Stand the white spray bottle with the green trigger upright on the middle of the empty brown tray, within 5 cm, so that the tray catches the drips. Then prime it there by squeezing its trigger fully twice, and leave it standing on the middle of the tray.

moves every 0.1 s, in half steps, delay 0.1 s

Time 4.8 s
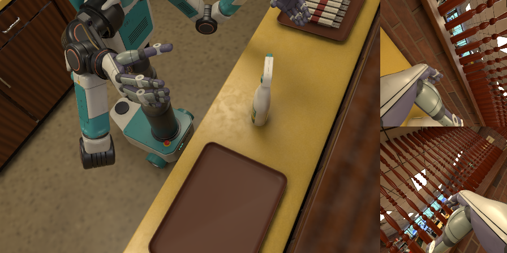C562 R478599333599489502500478402093t515490622i521603619m504605623r487605619l472601598e410686330 L562659430483486402409465521093t515510622i521397619m504395623r487394619l472398598e495720498

hold
Rm500499500
Ri498500500m500485501r500493502l500498501
Ri496500500m500461494r500464501l501481507
Ri495500500m501443477r501442485l504457503
Rm502450466r503440464l509440482
Rm502471471r504463462l509453467
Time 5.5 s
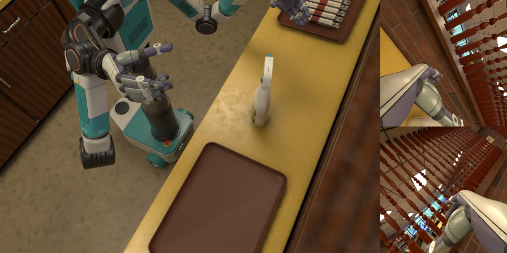C562 R478599333599489502500478402074t515490622i517603619m505555611r487557615l474570605e410686330 L562659430483486402409465521093t515510622i521397619m504395623r487394619l472398598e495720498

Rr503485473l507475471
Rm501497494r501498490l502495487
Rr500498494l502498494
R510512503500498504500t500504500i499497501
R529530505500496509500t500508500i499494502
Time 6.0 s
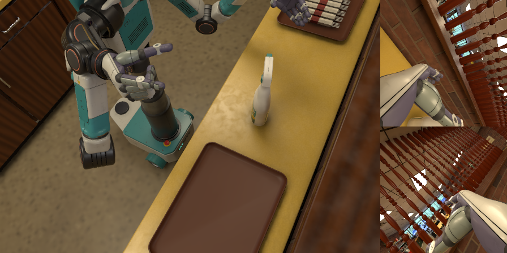C562 R479600333599490503500478402063t515491622i516603619m507537587r491532579l481532572e410686330 L562659430483486402408465521093t515510622i521397619m504395623r487394619l472398598e495720498

R548550510502492514500t500510500i500491503r500500499
R560564513502490519500t500511500i500490503
R565572518502490519500t500508500
R565578522502490519500t500511500i500490501m500499498r500499498l501500499e501526516
R561580525503490521500t500499500i500499500m500500499r500500499l501500500
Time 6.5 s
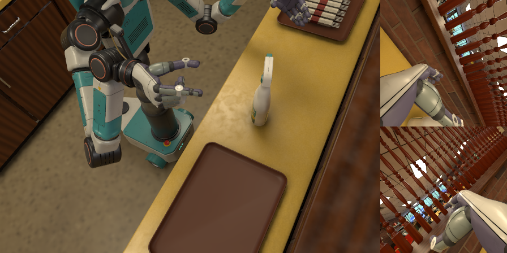C562 R495618338599506511512481403041t515506622i515589622m507536587r491531578l482532570e411693334 L562659430483486402409465521093t515510622i521397619m504395623r487394619l472398598e495720498

R557580529501490521500t500501500i500499500
R554582535502490519500m500500501
R551584538503490517500t500502500 L499498502
R548582539502492519500i500499500l500501500e506526520
R545582541502492519500e507522519
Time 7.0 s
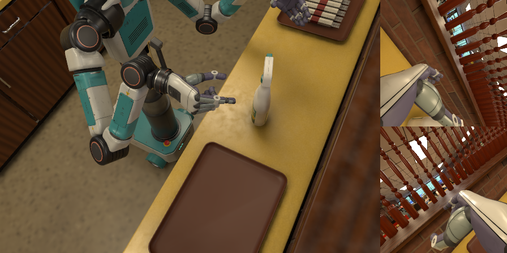C562 R508640346596521519523486404040t515507622i515588622m507536587r491531578l482532570e413699339 L562659430483486402409465521093t515510622i521397619m504395623r487394619l472398598e495720498

R540584546502490519500e505524522
R536584550502490519500e506528525
R530582552502490519500e507524523
R525580554502490519500e507524523
R520574550502492519500e508520521
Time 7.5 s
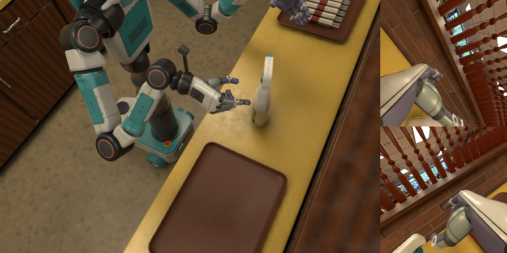C562 R519665361588539529534493406039t515507622i515587622m507536587r491532578l481533570e415707346 L562659430483486402409465521093t515510622i521397619m504395623r487394619l472398598e495720498

R517564548503492517500e509516518
R512552544501492516500
R508540539501492516500
R503526526501494512500
hold
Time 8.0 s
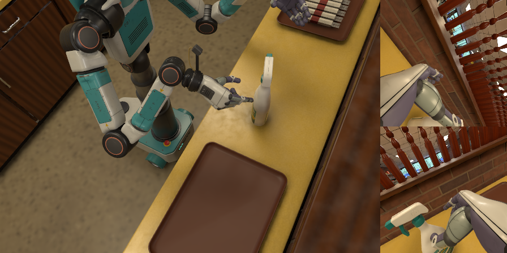C562 R522679372579550535540499409039t515507622i515587622m507536587r491532578l481533570e418710350 L562659430483486402409465521093t515510622i521397619m504395623r487394619l472398598e495720498

R499502502
hold
Rt500498500i500497501
R513502506t500502500i500490501
R530506517t500503500i500489501
R544510523t500504500i500494500
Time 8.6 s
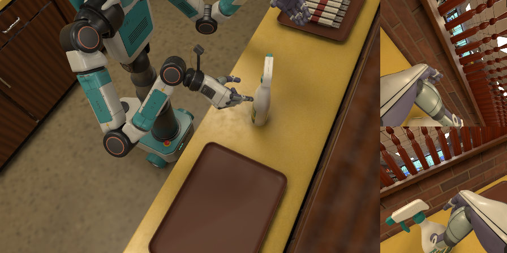C562 R524680373579550535541500409036t515508622i515581623m507536587r491532578l481533570e421711352 L562659430483486402408465521093t515510622i521397619m504395623r487394619l472398598e495720498

R550512526
R546512524t500502500
R541510522t500503500i500498500
R532506516t500503500i500495500
R525504512t500505500e519496507
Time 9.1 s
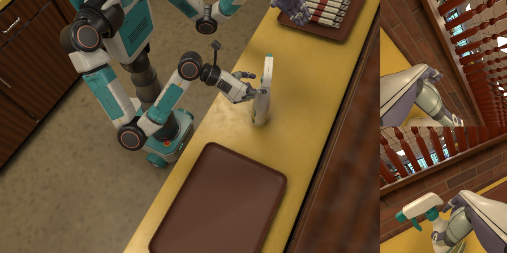C562 R536683379579550535541500409028t515513622i516576623m507536587r491532578l481533570e431712358 L562659430483486402409465521093t515510622i521397619m504395623r487394619l472398598e495720498

R514504509t500505500i500495500
R505500503i500495500
Rt500503500i500495500
Rt500503500i500499500
Rt500505500i500501500
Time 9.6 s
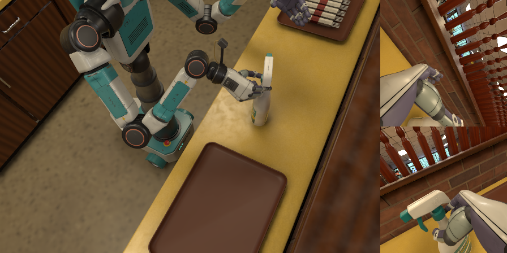C562 R539684380579550535541500409019t515518622i515570623m507536587r491532578l481533570e432712359 L562659430483486402409465521093t515510622i521397619m504395623r487394619l472398598e495720498

Rt500505500
Rt500506500
Rt500506500
Rt500505500
Rt500505500
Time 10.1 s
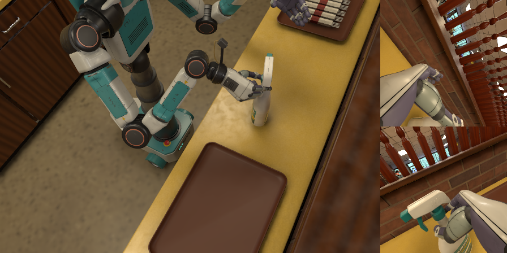C562 R539684381579550535541500409012t515526622i515572623m507536587r491532578l481533570e432712359 L562659430483486402409465521093t515510622i521397619m504395623r487394619l472398598e495720498

Rt500505500
Rt500505500
Rt500501499i500495499
Rt501512495i502481497m500499498r500499498l501499499
Rt502523490i504469492m500498496r500499496l501499496
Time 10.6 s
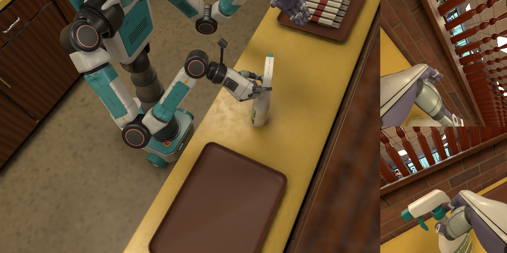C562 R539684381579550535541500409008t516530622i515571623m507536587r491532578l481533570e432712359 L562659430483486402409465521093t515510622i521397619m504395623r487394619l472398598e495720498

Rt501519493i503477495m500498496r500499496l502499496
Rt501515495i502483497m500498496r500499496l502500496
R499486502m500498496r500499496l502500496
R499466502m500498496r500499496l501500496
R494444488t503519493i503483496m500499496r500499496l501499496
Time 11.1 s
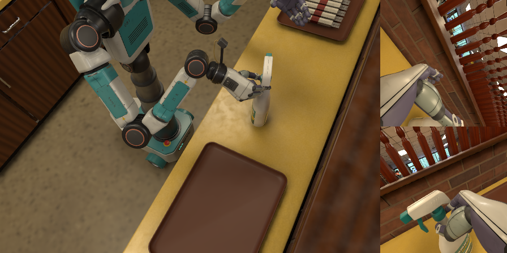C562 R539682381579551535541500409006t514529622i515567623m507533581r492530573l483531564e434711359 L562659430483486402409465521093t515510622i521397619m504395623r487394619l472398598e495720498

R483432470501502498500t505523491i503481495m500499496r500499496l500499496
R470436446500506500500t507526490i504477494m500499496r500499496l500500496e501470465
R461450424498510499500t507528488i504473492m500499496r500499496e477474456
R455468409498512499500t507531486i505470490m500499496r500500496e455482454
R452482406500510500500t507533484i506467489m500500497r500500496l501500499e445488458
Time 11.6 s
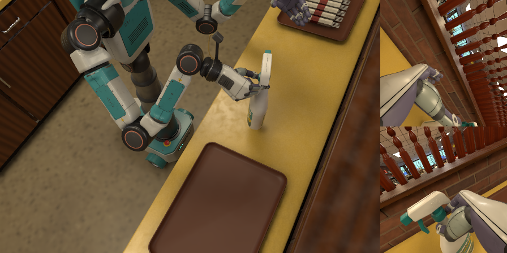C562 R533669367581550531536500407004t513530622i515567623m507531575r492528567l483531558e432704350 L563659430483486402409465521093t515510622i521397619m504395623r487394619l472398598e495720498

R450488405500510500500m500500497e439490462
R452492406498512499500r500500497e436490467
R455496405498512499500t508533484m500501498e436490472 L500500500
R455496405500512500500e439490475 L499500502
R455496405500512500500e442488477 L499498502
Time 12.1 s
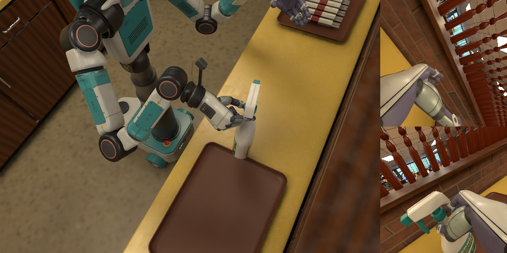C562 R520668340584550523526500403004t513531622i515568623m507532571r492528565l483531556e414702341 L562659430483486402409465521093t515510622i521397619m504395623r487394619l472398598e495720498

R455496405499512502500e442486479
R452496406499512502500e444484482
R450494405498512499500e445484485
R451498408498512499500e448486488
R454500411500512500500t509532484m500500499e455486492
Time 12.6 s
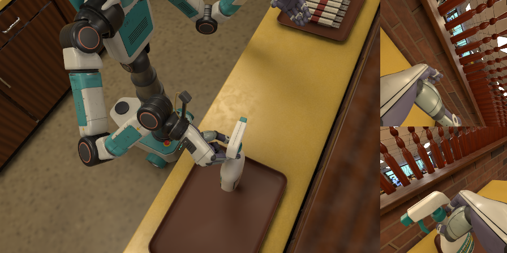C562 R509668317585550515517500401004t513531622i515568623m507532571r492528565l483531556e402699337 L563659430483486402409465521093t515510622i521397619m504395623r487394619l472398598e495720498

R459504418500510500500e462490495
R463508429500510500500e470494497
R469516441499508502500e475498501
R476522453497506501500e478504505
R484528473498504499500e482508509
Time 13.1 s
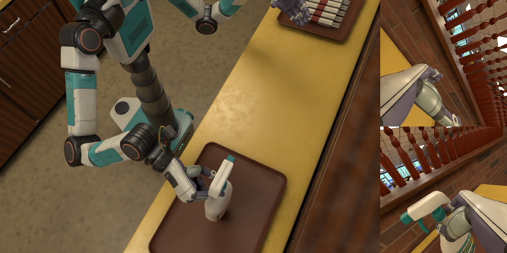C562 R499672294586550507508500400004t514531622i515568623m507532570r492528565l483531556e391697337 L563659430483486402409465521093t515510622i521397619m504395623r487394619l472398598e495720498

R492530489
R498520499
R499506502
hold
R496494503
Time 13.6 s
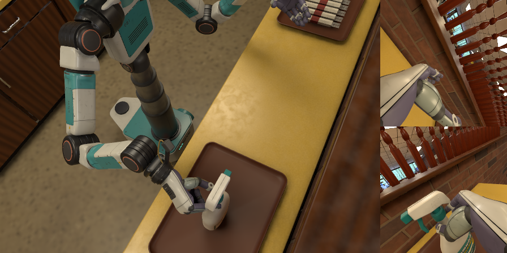C562 R498678291587550505506500400004t515531622i515568623m507532570r492528565l483531556e389699339 L563659430483486402409465521093t515510622i521397619m504395623r487394619l472398598e495720498

hold
R497498501
R497504501501500498500
R497510501
R499510502499500497500
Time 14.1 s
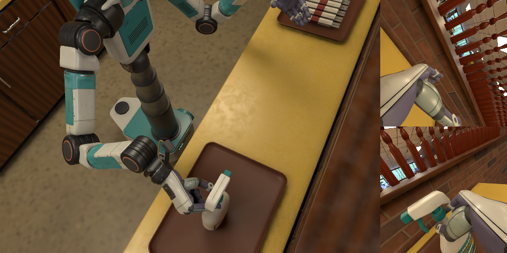C562 R497679291587549506506500400004t515531622i515568623m507532570r492528565l483531556e389700339 L563659430483486402409465521093t515510622i521397619m504395623r487394619l472398598e495720498

R499508502499500497500
R496508503
R496504503
R496502503
R498502504
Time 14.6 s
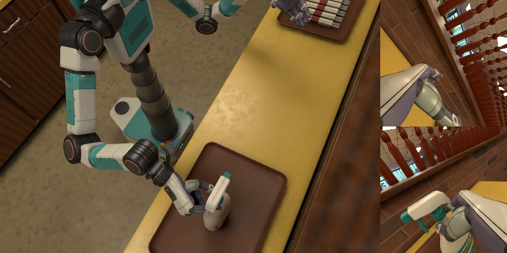C562 R498682291588548506507500400004t515531622i515568623m507532570r492528565l483531556e388702341 L562659430484486402408465520093t515510622i521397619m504395623r487394619l472398598e495720498

L500500500
R498500499
R497500501
Rt507531486i505468490 L498498499
R501504503t503516495i502484497r500500499
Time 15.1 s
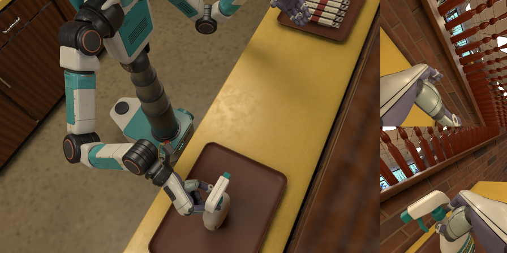C562 R497682291588548505506500400004t515531622i515568623m507532570r492528565l483531556e388702342 L562659430483486402409465521093t515510622i521397619m504395623r487394619l472398598e495720498

R499504502t499500500i499500500r500500501l500500501 L499498502
Rt499500500i499501500r499500500l499500500
R497504501t499500499i499501500r500500499l500500499
R496504500t500500499i499500500r500500499l501500500
R493500501t500499500i500501500l501500500
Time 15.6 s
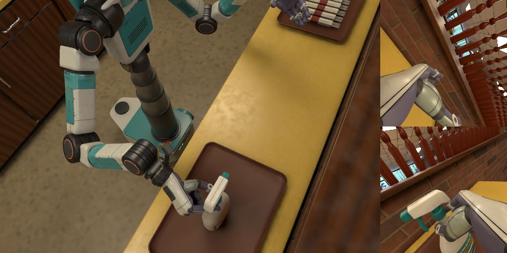C562 R497683291588548505506500400007t515529622i515570623m507532570r492528565l483531556e387702342 L562659430483486402409465521093t515510622i521397619m504395623r487394619l472398598e495720498

R492498503t500494500i500505500m500500502r500500501l500500502
R493498501t500490500i500508499m500501508r500500503l500499505
R490498502501502498500t500489500i500511499m500501506r499502507l499500507
R488498503500506496500t500489500i500512499m499502510r499502507l499501510
R483500503500508491500t499489500i500510500m499503509r500501504
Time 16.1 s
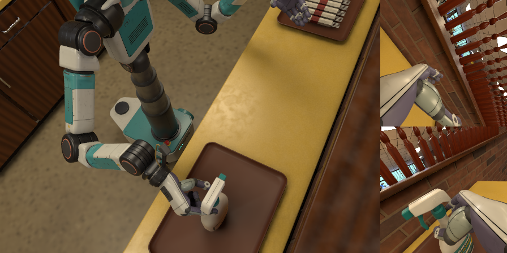C562 R495683291588548505506500400020t515520622i515579623m507533576r492529569l483530560e386703342 L562659430483486402409465521093t515510622i521397619m504395623r487394619l472398598e495720498

R479500503499512488500t499489500i500508499m500503508r500501503
R480500508500516487500t500489500i501508499m500502505r500501503
R484498510498518486500t500489500i500509498r500501503l500501502
R488496512496522485500t500489500i500510498r500501503l500501502
R491494514497524483500t500489500i500509497m500500501l500501502
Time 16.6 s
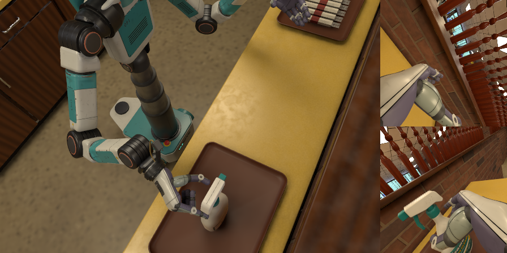C562 R490682292593537492492499400049t515502622i515596621m506536586r492531576l482532568e387713353 L562659430483486402409465521093t515510622i521397619m504395623r487394619l472398598e495720498

R496494513495526482500t500490500l501500503e538544549
R500492513494526484500
R505494513496526485500
R509494513496524485500
R510494516495522487500
